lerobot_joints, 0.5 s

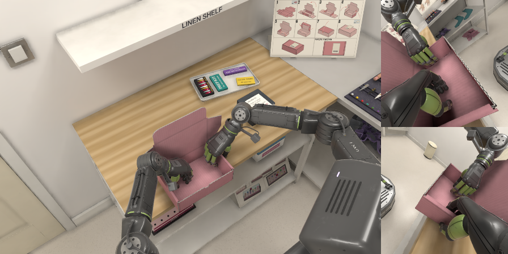R joints 75 32 -82 70 108 -64 -58, 542 -105 805, 0 -1 -100, 5 100 -1, 13, tips 16 40 121, 21 67 124, 4 68 124, -12 68 121, -27 68 109. L joints 75 24 -82 63 105 -66 -57, 553 66 799, -1 6 -100, -1 100 6, 24, tips 15 -28 124, 21 -67 126, 4 -67 125, -12 -67 122, -27 -69 109. Torso joints 342. Base. Camera 3 340 1846, 55 -33 -77, -57 -82 -6
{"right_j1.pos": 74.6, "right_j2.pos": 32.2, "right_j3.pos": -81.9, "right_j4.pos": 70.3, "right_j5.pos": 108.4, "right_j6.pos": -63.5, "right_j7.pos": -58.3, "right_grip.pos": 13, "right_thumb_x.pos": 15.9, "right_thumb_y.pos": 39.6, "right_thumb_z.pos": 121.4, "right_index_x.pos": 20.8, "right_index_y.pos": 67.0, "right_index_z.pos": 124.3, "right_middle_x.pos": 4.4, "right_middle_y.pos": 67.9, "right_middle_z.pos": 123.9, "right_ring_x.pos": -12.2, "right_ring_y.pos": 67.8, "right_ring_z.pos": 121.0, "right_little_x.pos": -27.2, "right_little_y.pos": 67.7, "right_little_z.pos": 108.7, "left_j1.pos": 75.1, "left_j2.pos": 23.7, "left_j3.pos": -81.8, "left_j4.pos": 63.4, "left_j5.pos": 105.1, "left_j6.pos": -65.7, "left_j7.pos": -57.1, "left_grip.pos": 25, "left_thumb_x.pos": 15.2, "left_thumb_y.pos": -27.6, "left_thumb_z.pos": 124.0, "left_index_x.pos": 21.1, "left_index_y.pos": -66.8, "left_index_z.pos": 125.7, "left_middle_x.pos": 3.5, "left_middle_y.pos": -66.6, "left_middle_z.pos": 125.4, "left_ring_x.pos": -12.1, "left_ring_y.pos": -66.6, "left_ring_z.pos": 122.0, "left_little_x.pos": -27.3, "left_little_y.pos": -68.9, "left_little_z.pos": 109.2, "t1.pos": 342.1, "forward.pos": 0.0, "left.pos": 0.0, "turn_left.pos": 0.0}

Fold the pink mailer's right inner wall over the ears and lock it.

{"right_j1.pos": 74.5, "right_j2.pos": 32.3, "right_j3.pos": -82.0, "right_j4.pos": 70.2, "right_j5.pos": 108.3, "right_j6.pos": -63.7, "right_j7.pos": -58.3, "right_grip.pos": 0, "right_thumb_x.pos": 17.9, "right_thumb_y.pos": 56.5, "right_thumb_z.pos": 114.4, "right_index_x.pos": 19.8, "right_index_y.pos": 49.8, "right_index_z.pos": 120.1, "right_middle_x.pos": 4.4, "right_middle_y.pos": 60.8, "right_middle_z.pos": 122.7, "right_ring_x.pos": -12.2, "right_ring_y.pos": 63.9, "right_ring_z.pos": 121.0, "right_little_x.pos": -27.3, "right_little_y.pos": 68.3, "right_little_z.pos": 108.6, "left_j1.pos": 74.7, "left_j2.pos": 23.6, "left_j3.pos": -82.5, "left_j4.pos": 63.1, "left_j5.pos": 104.3, "left_j6.pos": -65.4, "left_j7.pos": -57.1, "left_grip.pos": 28, "left_thumb_x.pos": 15.3, "left_thumb_y.pos": -27.6, "left_thumb_z.pos": 124.0, "left_index_x.pos": 20.9, "left_index_y.pos": -71.5, "left_index_z.pos": 126.5, "left_middle_x.pos": 3.5, "left_middle_y.pos": -66.8, "left_middle_z.pos": 125.5, "left_ring_x.pos": -12.1, "left_ring_y.pos": -66.6, "left_ring_z.pos": 122.1, "left_little_x.pos": -27.4, "left_little_y.pos": -68.8, "left_little_z.pos": 109.2, "t1.pos": 341.8, "forward.pos": 0.0, "left.pos": 0.0, "turn_left.pos": 0.0}
